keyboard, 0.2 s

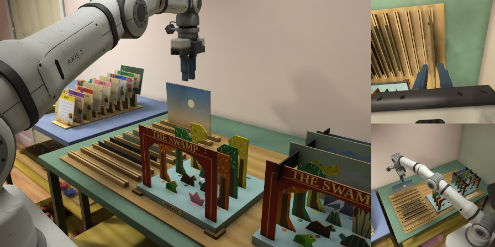R 7 208 1020, 0 100 0, 68 0 73, 21. Base. Camera 411, 0 34 94, 100 1 0

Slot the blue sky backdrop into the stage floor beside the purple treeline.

> f30 w2
